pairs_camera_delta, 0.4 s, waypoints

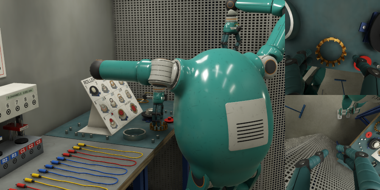R 470 -238 1819, 4 97 25, -95 11 -28, 19, tips 0 -19 145, 12 17 146, -12 17 146. L 83 124 1736, 2 97 24, 26 -24 94, 104, tips 0 61 146, 12 -60 147, -12 -60 146. Base. Camera 577, -3 -97 -24

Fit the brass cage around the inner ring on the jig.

R: position x=+0 y=+0 z=+0 grip=+1 thumb thumb_x=+0 thumb_y=+0 thumb_z=+0 index index_x=+0 index_y=+0 index_z=+1 middle middle_x=+0 middle_y=+0 middle_z=+1 | L: position x=-1 y=+21 z=+4 rotation rx=+0.0 ry=+0.1 rz=+0.0 grip=+1 thumb thumb_x=+0 thumb_y=+0 thumb_z=+0 index index_x=+0 index_y=+0 index_z=+0 middle middle_x=+0 middle_y=+0 middle_z=+1 | base forward=+0 left=+0 turn_left=+0.0
